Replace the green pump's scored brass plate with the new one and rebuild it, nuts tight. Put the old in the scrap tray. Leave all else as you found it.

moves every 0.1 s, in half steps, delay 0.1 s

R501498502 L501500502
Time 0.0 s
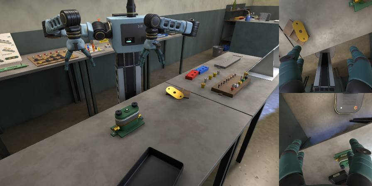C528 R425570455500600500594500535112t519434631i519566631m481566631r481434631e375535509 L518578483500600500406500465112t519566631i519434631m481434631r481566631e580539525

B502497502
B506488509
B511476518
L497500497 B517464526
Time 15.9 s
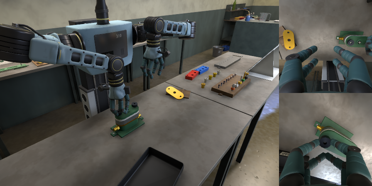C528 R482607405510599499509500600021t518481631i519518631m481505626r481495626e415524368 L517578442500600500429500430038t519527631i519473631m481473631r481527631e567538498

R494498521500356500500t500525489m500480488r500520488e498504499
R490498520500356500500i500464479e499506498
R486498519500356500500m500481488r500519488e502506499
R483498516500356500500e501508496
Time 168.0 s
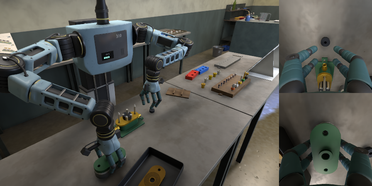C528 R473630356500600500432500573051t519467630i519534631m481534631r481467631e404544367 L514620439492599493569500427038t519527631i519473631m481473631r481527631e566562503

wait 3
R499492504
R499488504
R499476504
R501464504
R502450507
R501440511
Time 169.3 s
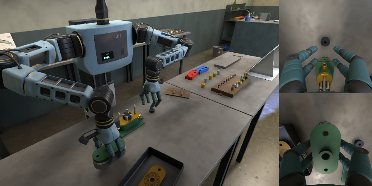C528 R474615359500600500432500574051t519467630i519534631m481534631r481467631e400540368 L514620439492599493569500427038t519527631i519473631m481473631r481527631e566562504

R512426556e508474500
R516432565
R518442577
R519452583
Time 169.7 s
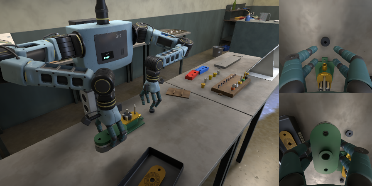C528 R476604368500600499432501574051t519467630i519534631m481534631r481467631e401536368 L514620439492599493569500427038t519527631i519473631m481473631r481527631e566561504

R519464589
R522474592
R523482595
R521490596e554484495
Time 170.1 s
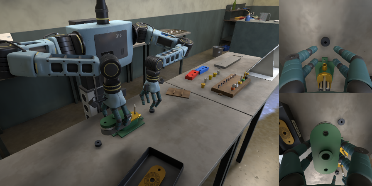C528 R479599383500600499432501574051t519467630i519534631m481534631r481467631e406534367 L514620439492599493569500427038t519527631i519473631m481473631r481527631e566561503

R520492594e557486497
R519494589502498501500e559482499
R519494583
R517494576
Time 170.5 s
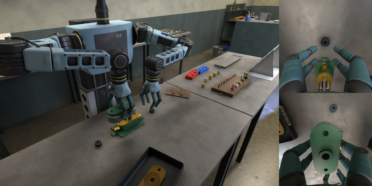C528 R483599398500600499432500573051t519467630i519534631m481534631r481467631e416531367 L514620439492599493569500427038t519527631i519473631m481473631r481527631e566562503

R513494567
R512494556
R507496544
R506498535
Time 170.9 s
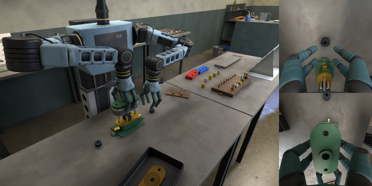C528 R486599409500600500432500573051t519467630i519534631m481534631r481467631e424530367 L514620439492599493569500427038t519527631i519473631m481473631r481527631e566562503

R503500524
R502500515
R501498509
R500496506
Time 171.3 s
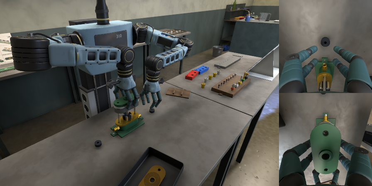C528 R486600413500600500432500573051t519467630i519534631m481534631r481467631e427530368 L514620439492599493569500427038t519527631i519473631m481473631r481527631e566562503

hold
hold
R498494501
hold
hold
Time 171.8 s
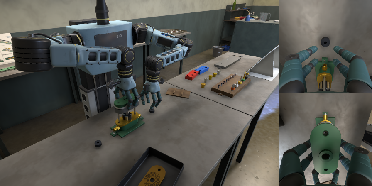C528 R486601413500600500432500573051t519467630i519534631m481534631r481467631e427530368 L514620439492599493569500427038t519527631i519473631m481473631r481527631e566562503

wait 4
Rt500528492i500455480
hold
hold
R497498503
R497504503
R497510503
R497512503
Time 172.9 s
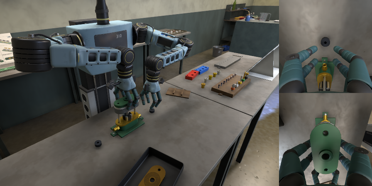C528 R486602413500600500432500573051t519467630i519534631m481534631r481467631e427531368 L514620439492599493569500427038t519527631i519473631m481473631r481527631e566562503

R497514503
R497518503
R499520502
R499524502
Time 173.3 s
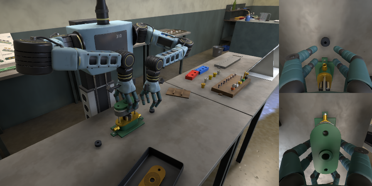C528 R486606413500600500432500573051t519467630i519534631m481534631r481467631e428533367 L514620439492599493569500427038t519527631i519473631m481473631r481527631e566562503

R499524502
R497524503
R497524503
R499524504
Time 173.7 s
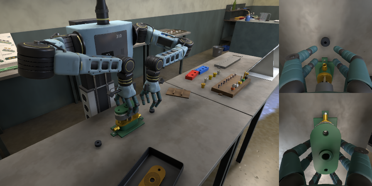C528 R486611413500600500432500573051t519467630i519534631m481534631r481467631e429536367 L514620439492599493569500427038t519527631i519473631m481473631r481527631e566562503

R499520502
R499516502
hold
hold
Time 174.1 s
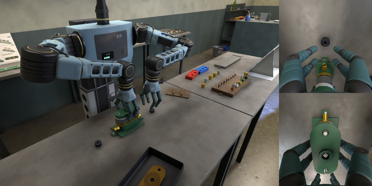C528 R486616413500600500432500573051t519467630i519534631m481534631r481467631e430538367 L514620439492599493569500427038t519527631i519473631m481473631r481527631e566562503

hold
R499502504t500522495i500465488m500464487r500535488
Rt500507499i500487498m500487498r500512498
Rt500499500i500501500m500501500r500499500
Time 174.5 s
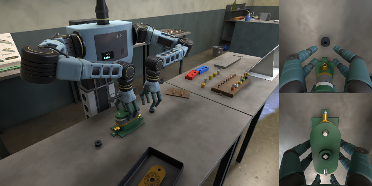C528 R486616413500600500432500573051t519467631i519534631m481534631r481467631e430538367 L514620439492599493569500427038t519527631i519473631m481473631r481527631e566562503

Rt500497500i500503500m500503500r500497500
Rt500496500i500505500m500505500r500496500
Rt500492500i500509500m500509500r500491500
R498500501t500492500
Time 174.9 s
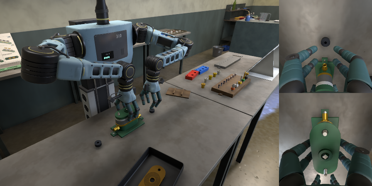C528 R486617413500600500432500573059t519462631i519537631m481537631r481463631e430538367 L514620439492599493569500427038t519527631i519473631m481473631r481527631e566562503

Rt500495500i500505500m500505500r500495500
Rt500499500
hold
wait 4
R499476502e499482502 L498514499
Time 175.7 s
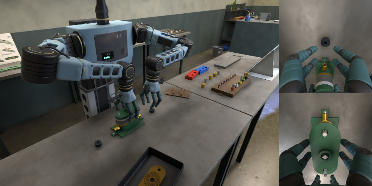C528 R486617413500600500432500573071t519457631i519543631m481543631r481457631e430538367 L514620440492599493569500427038t519527631i519473631m481473631r481527631e566562503

R499450502 L498528499
R500424500 L498542499
R494414498500494500500t500507500i500494500m500494500r500506500 L498544501
R481422486500466500500t500513500i500488500m500488500r500512500 L498540501
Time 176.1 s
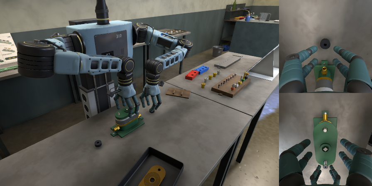C528 R486606413500600500431500573069t519458631i519543631m481543631r481457631e428532367 L514626439492599493569500427038t519527631i519473631m481473631r481527631e565564503

R461438469502434499500t500513500i500488500r500512500 L498532501
R445464454504400499500t500510500i500488500m500488500r500512500 L498522501
R433482444505382497500i500495500m500495500r500505500e389514502 Lt500494500i500505500m500505500r500494500
R429494439506372500500i500495500m500495500r500505500e389518508 L498504501t500488500i500511500m500511500r500488500
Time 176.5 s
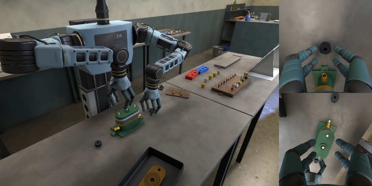C528 R478598406501600502405500531042t519471631i519530631m481530631r481470631e413532367 L514631439492599493569500427036t519526631i519474631m481473631r481526631e564566503

R427498438506368500500t500506499i500491498m500491498r500509498e393522516 Li500511500m500511500
R427500438506366502500t500501500i500498499m500498499r500502499e402524520 L499500502t500494498i500509498m500509498r500491498
R429502439505366504500t500509498i500486496m500486496r500514496 Lt500489495i500519492m500517493r500483492
R429510439503366505500t500498501i500502501m500502501r500498501 Lt500481490i500531484m500526486r500474485
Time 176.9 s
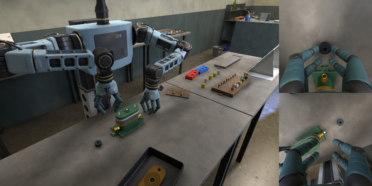C528 R466598395498600506411501455033t519475630i519524630m481524630r481476630e394536370 L514631439492599493569500427023t519519631i519480631m481486629r481513629e564566503

R431522439503370505500 Lt500479490i500533483m500526486r500475485
R437540447503384505500 Lt500477489i500534482m500519489r500481489
R448554457500404506500 Lt500477490r500482490
R463568470501432504500
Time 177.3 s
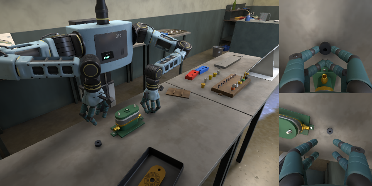C528 R455604385492600504461501408037t519473631i519526631m481526631r481474631e384541374 L514631439492599493569500427021t519518630i519480631m481494626r481505625e564566503

R477576480499456504500
R488574492499476502500
R494566498
R498544501
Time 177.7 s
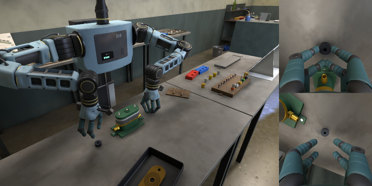C528 R452615382489599502480500402037t519473631i519527631m481527631r481473631e384543374 L514631439492599493569500427021t519518630i519480631m481494626r481504626e564566503

hold
hold
hold
R501498504
L499496502
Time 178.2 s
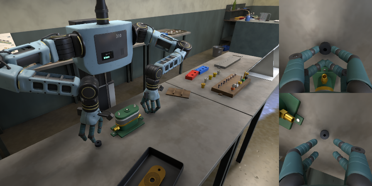C528 R452620382489599502481500402037t519473631i519527631m481527631r481473631e384544374 L514631439492599493569500427021t519518630i519480631m481494626r481504626e564566503

L501476502
L501450502
L501424504
L498410501
